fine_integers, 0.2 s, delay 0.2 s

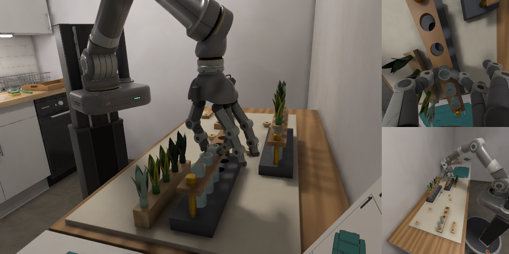R 703 0 137, 0 0 -100, 98 18 0, 24, tips 0 -27 175, 30 94 176, 0 21 178, -30 94 176. Camera 1143 -422 380, -74 60 -30, 64 77 -5
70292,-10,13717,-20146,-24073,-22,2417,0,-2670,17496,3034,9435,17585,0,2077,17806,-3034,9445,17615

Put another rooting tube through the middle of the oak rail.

70270,-1,13900,-20129,-24045,23,2869,0,-2975,17503,3034,9442,17578,0,2401,17811,-3034,9408,17631
